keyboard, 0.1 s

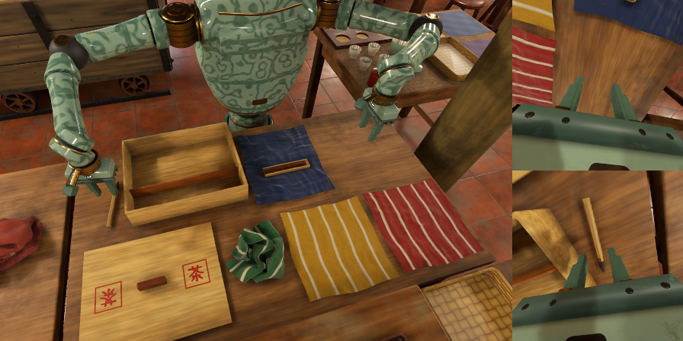R -417 745 477, 0 100 0, -99 0 -10, 35. L 358 649 650, -1 100 0, -28 0 96, 46. Base. Camera 813, 2 80 60, 100 -3 0

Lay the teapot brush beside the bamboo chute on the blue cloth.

R> f8 s2 k1
